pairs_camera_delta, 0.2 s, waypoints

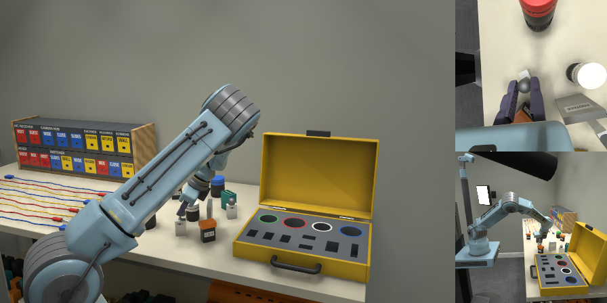R -133 169 1104, -48 82 31, 14 -28 95, 21. Base. Camera 544, -2 -96 -27

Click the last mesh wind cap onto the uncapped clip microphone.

position x=-6 y=+6 z=+2 rotation rx=-0.1 ry=+0.0 rz=+0.2 grip=-20 | base forward=+0 left=+0 turn_left=+0.0
